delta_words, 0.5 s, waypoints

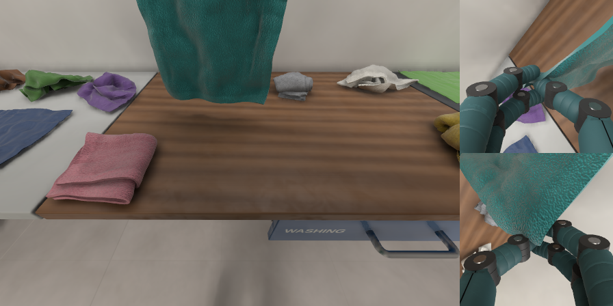R 77 -56 365, 1 73 68, -60 -54 59, 0, tips 0 -4 146, 12 7 148, -12 1 146. L -137 -63 368, 0 72 70, 60 56 -58, 0, tips 0 6 146, 12 -5 148, -12 4 144. Base. Head 0 45. Camera 1034, 0 71 71, 100 0 0

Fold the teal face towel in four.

R right 24 up 1 near 60 tipnear 3 cw 6 tipleft 5t500518490i500483492m500489494 L right 18 down 1 near 58 tipnear 3 cw 6 tipleft 5t500482490i500517492m500507496 B500500500
